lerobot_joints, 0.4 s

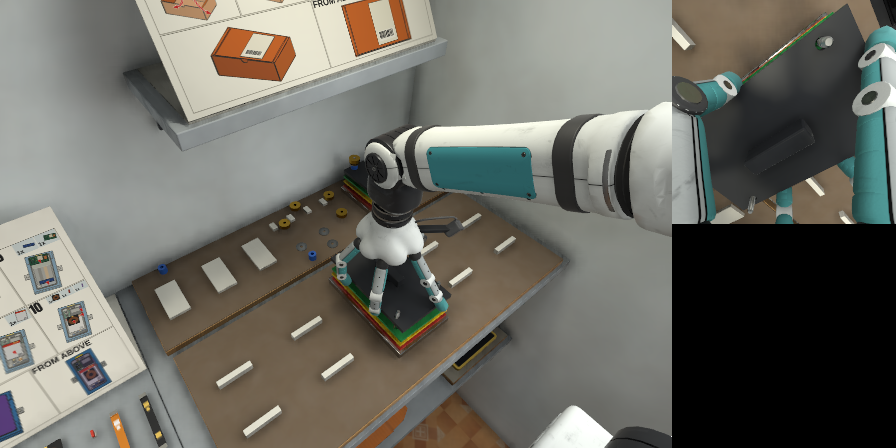R joints 1 1 118 0 62 -91, 478 -11 95, 0 -1 -100, 0 100 -1, 116, tips 0 -70 146, 101 -33 139, 37 53 147, -38 52 147, -100 -32 140. Torso joints 534. Base. Camera 186 309 648, 57 -42 -70, -60 -80 -1
{"j1.pos": 1.4, "j2.pos": 0.7, "j3.pos": 117.6, "j4.pos": -0.3, "j5.pos": 61.7, "j6.pos": -91.4, "grip.pos": 74, "thumb_x.pos": 0.0, "thumb_y.pos": -69.9, "thumb_z.pos": 146.4, "index_x.pos": 100.9, "index_y.pos": -32.7, "index_z.pos": 139.3, "middle_x.pos": 36.9, "middle_y.pos": 52.6, "middle_z.pos": 146.7, "ring_x.pos": -37.6, "ring_y.pos": 52.4, "ring_z.pos": 146.6, "little_x.pos": -99.9, "little_y.pos": -32.4, "little_z.pos": 139.8, "t1.pos": 534.4, "forward.pos": 0.0, "left.pos": 0.0, "turn_left.pos": 0.0}

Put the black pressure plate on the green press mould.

{"j1.pos": 1.4, "j2.pos": 1.6, "j3.pos": 118.7, "j4.pos": -0.3, "j5.pos": 59.8, "j6.pos": -90.9, "grip.pos": 66, "thumb_x.pos": 0.0, "thumb_y.pos": -71.0, "thumb_z.pos": 146.4, "index_x.pos": 101.0, "index_y.pos": -33.6, "index_z.pos": 139.3, "middle_x.pos": 37.0, "middle_y.pos": 53.6, "middle_z.pos": 146.7, "ring_x.pos": -37.6, "ring_y.pos": 53.4, "ring_z.pos": 146.6, "little_x.pos": -98.9, "little_y.pos": -32.4, "little_z.pos": 139.7, "t1.pos": 534.5, "forward.pos": 0.0, "left.pos": -0.1, "turn_left.pos": 0.0}
